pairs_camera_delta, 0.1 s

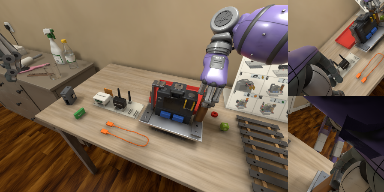R 205 12 394, -2 77 64, -38 59 -71, 30, tips 16 23 124, 24 68 125, 6 68 126, -11 44 55. L -276 -35 229, 0 77 64, -64 50 -59, 14, tips 15 -32 124, 23 -61 126, 7 -62 125, -10 -40 66. Base. Head 0 40. Camera 439, 0 -77 -64

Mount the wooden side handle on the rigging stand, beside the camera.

R: position x=+0 y=+3 z=+2 rotation rx=+0.0 ry=+0.0 rz=+0.0 grip=-15 thumb thumb_x=+3 thumb_y=+28 thumb_z=-9 index index_x=-2 index_y=-14 index_z=-5 middle middle_x=+0 middle_y=-13 middle_z=-4 ring ring_x=+0 ring_y=+0 ring_z=+0 | L: position x=+0 y=+0 z=+0 thumb thumb_x=+0 thumb_y=+0 thumb_z=+0 index index_x=-1 index_y=+0 index_z=+0 ring ring_x=+0 ring_y=+0 ring_z=+0 | base forward=+0 left=+0 turn_left=+0.0
